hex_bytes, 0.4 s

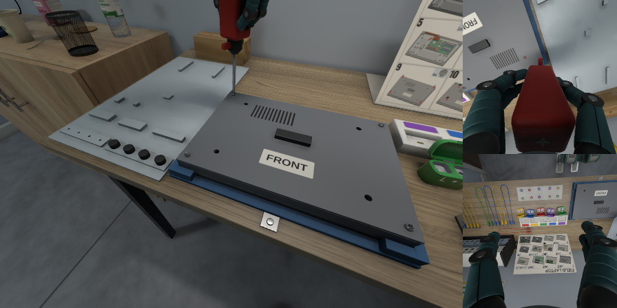R 468 -247 49, 0 100 0, -93 0 37, 126, tips 0 -75 146, 12 74 147, -12 74 147. L 7 61 363, -3 100 0, -71 -2 71, 35, tips 0 27 145, 12 -25 146, -12 -25 145. Base. Head 22 49. Camera 237, 0 75 66, 100 0 0

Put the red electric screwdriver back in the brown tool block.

800800800800800800000800800800800800800800800800800800800800800800D7F800800800800800800800800800800800800800800
